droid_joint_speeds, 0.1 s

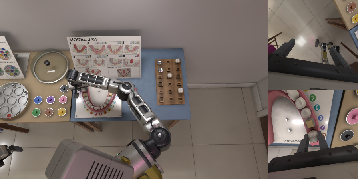R joints 75 8 -71 52 -112 94 63, 571 -77 64, 0 0 -100, 38 92 0, 28. L joints -24 125 26 97 121 -84 21, 414 375 259, 0 0 -100, 0 -100 0, 110. Torso joints 417. Base. Camera 60 -99 1207, 26 -19 -95, -61 -79 -1

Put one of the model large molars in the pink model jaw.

[-0.07, 0.00, -0.03, -0.03, -0.02, -0.08, -0.02, 0.84, 0.00, 0.00, 0.00, 0.00, 0.00, 0.00, 0.00, 0.00, 0.000, 0.000, 0.000, 0.00]
